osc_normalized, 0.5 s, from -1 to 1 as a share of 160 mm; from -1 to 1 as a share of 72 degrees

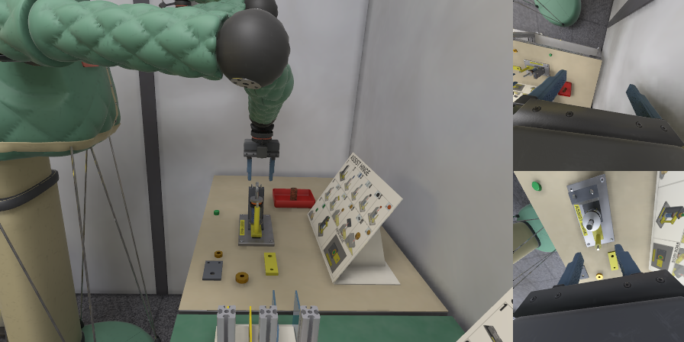R 631 39 221, 0 0 -100, 100 1 0, 58. L 301 579 640, 0 0 -100, 0 100 0, 110. Base. Camera 587 -991 602, 3 94 -33, 100 -2 3

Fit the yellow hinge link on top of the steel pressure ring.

[0.147, -0.742, -0.073, 0.000, 0.000, 0.000, -0.06, 0.000, -0.013, 0.005, 0.002, 0.000, 0.000, -1.00, 0.000, 0.000, 0.000]
